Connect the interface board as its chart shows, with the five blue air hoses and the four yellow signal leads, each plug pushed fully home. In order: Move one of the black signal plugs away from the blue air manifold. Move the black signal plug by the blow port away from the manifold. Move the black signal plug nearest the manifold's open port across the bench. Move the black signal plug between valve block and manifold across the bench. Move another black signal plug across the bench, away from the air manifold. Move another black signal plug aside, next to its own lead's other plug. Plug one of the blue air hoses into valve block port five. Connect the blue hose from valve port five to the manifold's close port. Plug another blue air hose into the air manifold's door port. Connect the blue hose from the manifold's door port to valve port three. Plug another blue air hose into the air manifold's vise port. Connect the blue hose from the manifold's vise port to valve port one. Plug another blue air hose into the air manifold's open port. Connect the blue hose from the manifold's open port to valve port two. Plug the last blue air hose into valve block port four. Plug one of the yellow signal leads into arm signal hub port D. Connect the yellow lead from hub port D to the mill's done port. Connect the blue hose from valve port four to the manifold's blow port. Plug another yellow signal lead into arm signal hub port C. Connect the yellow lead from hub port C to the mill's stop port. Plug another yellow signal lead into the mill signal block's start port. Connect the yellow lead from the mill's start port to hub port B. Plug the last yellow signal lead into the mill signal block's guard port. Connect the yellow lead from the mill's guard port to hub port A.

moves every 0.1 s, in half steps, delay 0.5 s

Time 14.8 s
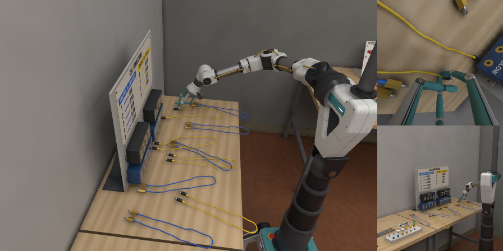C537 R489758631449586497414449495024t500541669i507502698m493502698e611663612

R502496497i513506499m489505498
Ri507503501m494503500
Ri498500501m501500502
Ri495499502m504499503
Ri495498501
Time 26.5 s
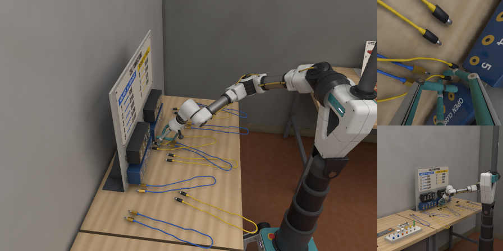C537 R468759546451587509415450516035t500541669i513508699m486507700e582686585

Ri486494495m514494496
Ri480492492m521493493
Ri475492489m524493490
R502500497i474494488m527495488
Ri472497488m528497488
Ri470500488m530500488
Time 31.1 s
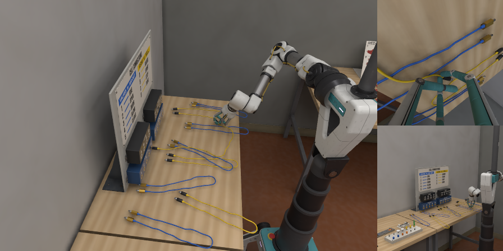C537 R549758595476587544459450576024t500541669i507503699m494503699e627655617

Ri495498501m504498501
hold
Rm501500500
Ri499500500m501500500
hold
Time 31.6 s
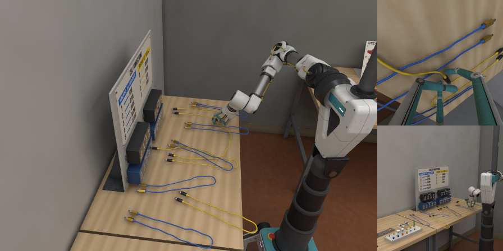C537 R549759595476587544459450576040t500541669i518509699m483509699e627655617

hold
hold
R500472497
R495448494
R476424478500496500500
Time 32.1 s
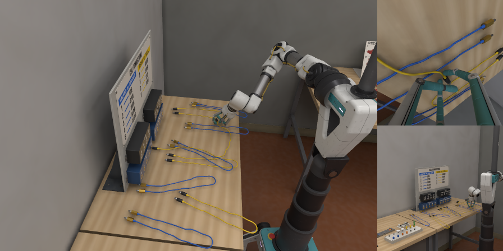C537 R548759595476587544459450576035t500541669i514508699m486508699e627655617

R454414461500492500500
R431414445500488500500
R418420436500486500500e453544484
R410434430500480500500
R407448428500472500500
R404468424500464500500
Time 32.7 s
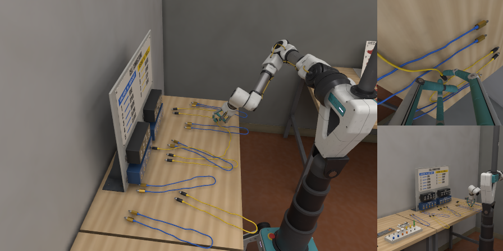C537 R547753594476587544458450576035t500541669i513508699m487508699e627652618

R401482421502458501500
R400492423502454501500
R398494422502454501500
R398496422502452501500e444534466
R398496422499452502500
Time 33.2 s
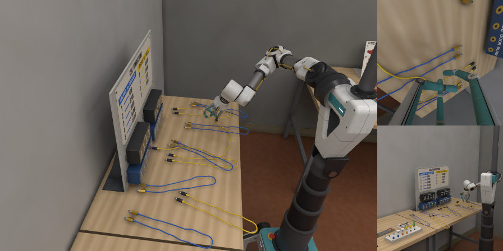C537 R531739582471587540450450571035t500541669i513508699m487508699e618661614

R398496422499452502500
R397496424499454502500
R398500422499456502500
R396502422500458503500
R397508421500464503500
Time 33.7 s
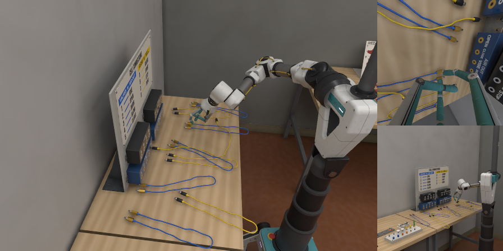C537 R510737567461587531431450552035t500541669i513508699m487508699e605672607

R397514421500472503500e428520433
R404520428499480502500
R416524439500486500500
R435530460
R454532478
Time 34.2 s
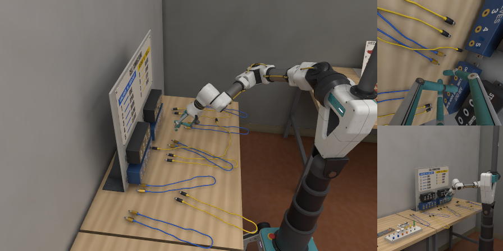C537 R489737551453587517418450529035t500541669i513508699m487508699e592678597

R476526493
hold
R498502499
hold
hold
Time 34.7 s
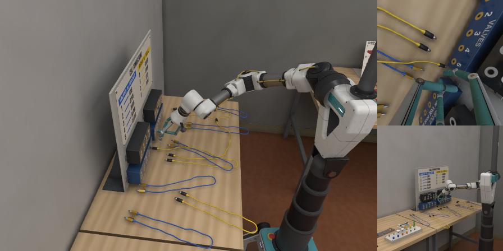C537 R469741537451587510415451516035t500541669i513508699m487508699e579682584

R503518500499496502500
R503538500500494500500
R504558501500492500500
R504564501502492501500
R503556500
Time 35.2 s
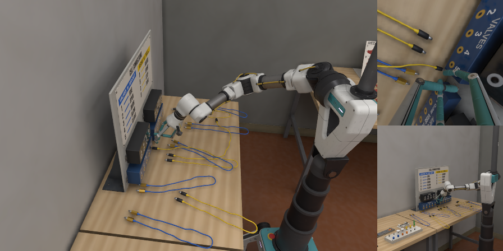C537 R466745536451587509415450516035t500541669i513508699m487508699e577683581

R503544500
R500524500
R501512498
hold
hold
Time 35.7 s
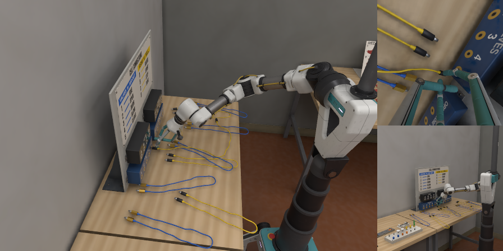C537 R466754536451587507414450513035t500541669i513508699m487508699e579686581

hold
hold
Ri487492497m513492497
hold
Ri487493496
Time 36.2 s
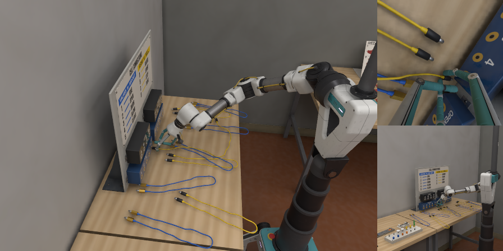C537 R466759537450586507414450512035t500541669i513508699m487508699e580688580

Ri483492494m514494495
Ri478491491m521493492
Ri476491489m525493490
Ri474493488m527495488
Ri473495488m528497488
Ri472497488m530500488
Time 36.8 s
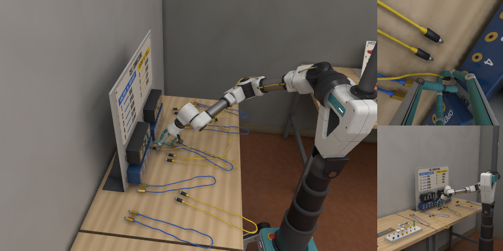C537 R466758536450586507414450512025t500541669i508503699m492502699e579688580

hold
hold
hold
R524490497
R543476494e520488531
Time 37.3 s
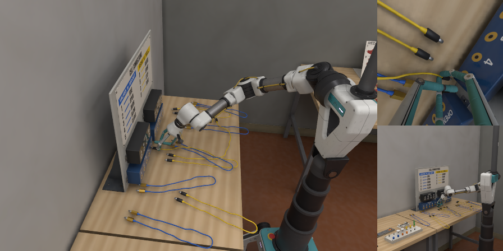C537 R466758536450586507415449512023t500541669i507501698m493500698e579688580

R553444498e524474543
R550416505500502500500
R552418527500514500500
R563438549498528499500
R576462570498538499500
R583474580500542500500
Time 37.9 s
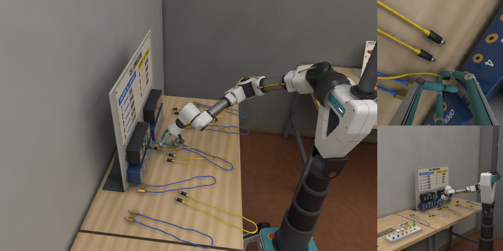C537 R468758536450586507414450512024t500541669i507502698m493502698e581688581

R587480585500544500500
R587482585501544498500
R586482587501544498500e555468550
R586484587501544498500
R586492587500544500500
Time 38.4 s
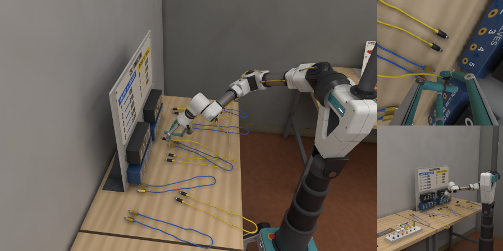C537 R480745543451586512416450522024t500541669i507502698m493502698e587683591

R586500587500542500500
R586508587500542500500
R586512587501540498500
R586514587501540498500
R586514587501540498500
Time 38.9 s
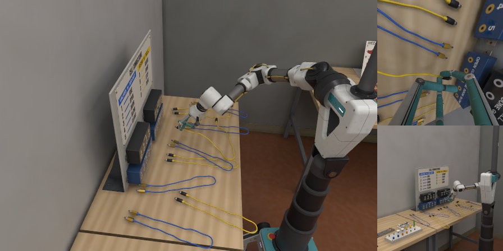C537 R497742561457587526426450545024t500541669i507502698m493502698e598678601

R583524584501538498500
R577534578501534498500
R561552562501524498500
R546562546
R531560529
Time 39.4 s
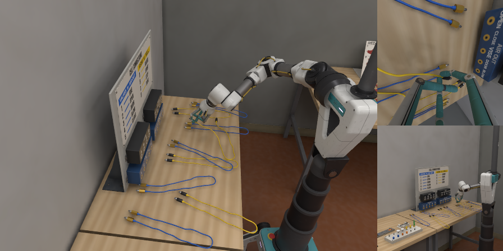C537 R515744580466587537442450564024t500541669i507502698m493502698e610671609

R520550516
R511530508
hold
R503502500500500503500
hold
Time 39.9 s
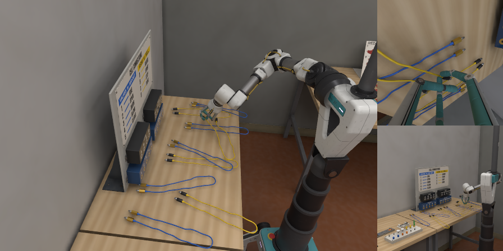C537 R529752595475587543456450575024t500541669i507502698m493502698e619664614

hold
R503500500500500500500
Ri509505500m487507500
Ri513507500m489506499
R501498498i513506499m489505498
